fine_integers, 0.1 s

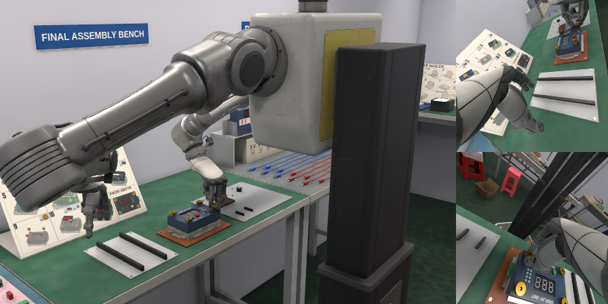R 387 -40 875, 1 -1 -100, -99 11 -1, 5, tips 16 36 134, 17 65 135, 7 47 74, -11 44 66. L 462 314 914, 0 0 -100, -64 77 0, 84, tips 11 -1 133, 26 -101 135, 7 -101 135, -11 -43 71. Base. Camera -497 899 1418, 64 -72 -28, -75 -66 0
38729,-3973,87488,20939,-23418,196,467,1607,3552,13424,1705,6538,13489,674,4740,7416,-1067,4373,6563,46161,31364,91410,-10707,29522,-29,8364,1053,-111,13345,2605,-10094,13519,731,-10095,13530,-1072,-4334,7144,0,0,0

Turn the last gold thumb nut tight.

38766,-3958,87544,15150,-27558,38,0,1707,4952,12924,1893,5374,13108,674,4740,7116,-1068,4474,6351,46172,31369,91417,-10707,29518,-14,8395,1071,-121,13348,2604,-10055,13517,730,-10110,13531,-1070,-4333,7154,4,0,-2
